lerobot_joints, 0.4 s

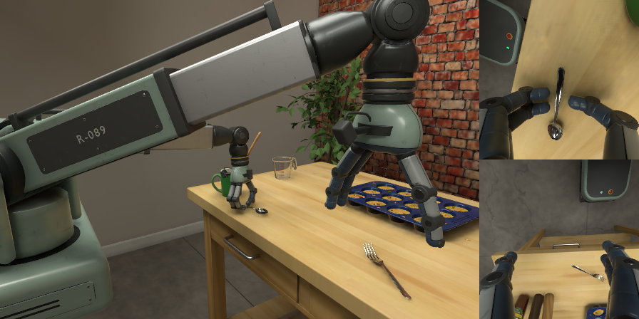R joints 41 109 151 0 -109 -131, 457 -525 244, 0 0 -100, 0 100 0, 126, tips 0 -75 146, 12 74 147, -12 74 147. L joints -3 85 175 7 -83 -157, 647 111 4, 2 -12 -99, 93 36 -2, 24, tips 0 21 130, 12 -20 130, -12 -20 131. Torso joints 691. Camera 82 -785 421, 51 83 -23, 85 -53 -2
{"right_j1.pos": 41.0, "right_j2.pos": 109.2, "right_j3.pos": 151.4, "right_j4.pos": 0.0, "right_j5.pos": -109.2, "right_j6.pos": -131.0, "right_grip.pos": 100, "right_thumb_x.pos": 0.0, "right_thumb_y.pos": -74.9, "right_thumb_z.pos": 145.6, "right_index_x.pos": 11.5, "right_index_y.pos": 73.6, "right_index_z.pos": 146.7, "right_middle_x.pos": -11.5, "right_middle_y.pos": 73.6, "right_middle_z.pos": 146.7, "left_j1.pos": -2.8, "left_j2.pos": 84.8, "left_j3.pos": 174.6, "left_j4.pos": 6.9, "left_j5.pos": -83.3, "left_j6.pos": -157.0, "left_grip.pos": 19, "left_thumb_x.pos": 0.0, "left_thumb_y.pos": 21.2, "left_thumb_z.pos": 129.6, "left_index_x.pos": 11.5, "left_index_y.pos": -20.1, "left_index_z.pos": 130.4, "left_middle_x.pos": -11.5, "left_middle_y.pos": -19.7, "left_middle_z.pos": 130.9, "t1.pos": 691.1}

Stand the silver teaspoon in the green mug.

{"right_j1.pos": 41.0, "right_j2.pos": 109.2, "right_j3.pos": 151.4, "right_j4.pos": 0.0, "right_j5.pos": -109.2, "right_j6.pos": -131.0, "right_grip.pos": 100, "right_thumb_x.pos": 0.0, "right_thumb_y.pos": -74.9, "right_thumb_z.pos": 145.6, "right_index_x.pos": 11.5, "right_index_y.pos": 73.6, "right_index_z.pos": 146.7, "right_middle_x.pos": -11.5, "right_middle_y.pos": 73.6, "right_middle_z.pos": 146.8, "left_j1.pos": -1.4, "left_j2.pos": 84.8, "left_j3.pos": 171.7, "left_j4.pos": 6.9, "left_j5.pos": -83.5, "left_j6.pos": -158.4, "left_grip.pos": 19, "left_thumb_x.pos": 0.0, "left_thumb_y.pos": 21.1, "left_thumb_z.pos": 129.6, "left_index_x.pos": 11.5, "left_index_y.pos": -20.1, "left_index_z.pos": 131.2, "left_middle_x.pos": -11.5, "left_middle_y.pos": -19.9, "left_middle_z.pos": 131.4, "t1.pos": 691.1}
